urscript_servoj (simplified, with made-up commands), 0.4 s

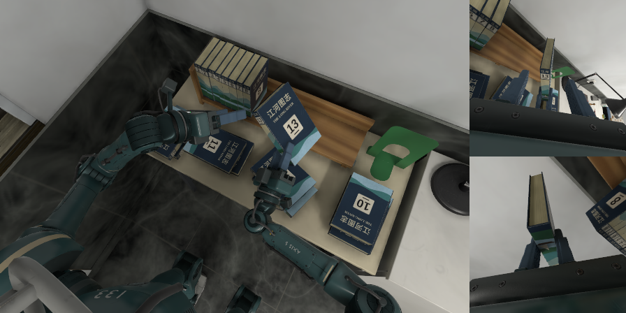R joints 63 27 -99 103 -43 -77 54, 568 -43 1015, 98 12 17, 6 62 -78, 24. L joints 47 29 -29 123 39 -80 -111, 531 91 1139, 77 -45 -45, -8 -76 64, 62. Torso joints 417. Base. Camera 262 -112 1695, 30 24 -92, 49 -87 -7
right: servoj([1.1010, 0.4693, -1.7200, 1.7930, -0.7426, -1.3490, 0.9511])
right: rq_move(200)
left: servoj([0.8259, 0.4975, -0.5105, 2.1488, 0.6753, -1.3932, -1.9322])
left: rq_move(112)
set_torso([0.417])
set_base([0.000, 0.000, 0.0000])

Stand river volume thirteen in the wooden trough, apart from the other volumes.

right: servoj([1.0855, 0.4217, -1.6638, 1.7440, -0.7761, -1.3381, 1.0605])
right: rq_move(255)
left: servoj([0.8470, 0.4535, -0.5161, 2.0894, 0.6980, -1.3771, -1.9218])
set_base([0.000, 0.000, -0.0002])
